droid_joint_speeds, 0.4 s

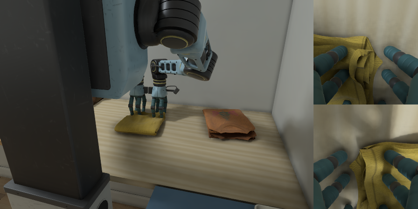R joints 57 11 -76 61 -117 84 44, 502 -60 19, -10 0 -100, -99 -6 10, 47, tips 18 -31 131, 19 32 131, -19 32 131, -19 -31 131. L joints 59 11 -79 62 -115 83 53, 496 47 18, -10 0 -100, 99 6 -10, 46, tips 19 31 131, 19 -31 131, -19 -32 131, -19 31 131. Torso joints 756. Base. Camera -441 -352 465, 88 28 -38, 30 -95 -2

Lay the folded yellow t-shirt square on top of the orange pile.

[-0.01, 0.01, 0.00, 0.03, 0.02, 0.03, 0.01, 0.81, 0.000, 0.036, -0.006, 0.000, -0.047, -0.010, 0.000, -0.044, -0.010, 0.000, 0.045, -0.011, -0.01, 0.01, 0.01, 0.01, 0.03, 0.02, -0.01, 0.78, 0.000, -0.028, -0.006, 0.000, 0.038, -0.008, 0.000, 0.036, -0.008, 0.000, -0.040, -0.008, 0.000, 0.000, 0.000, 0.000]
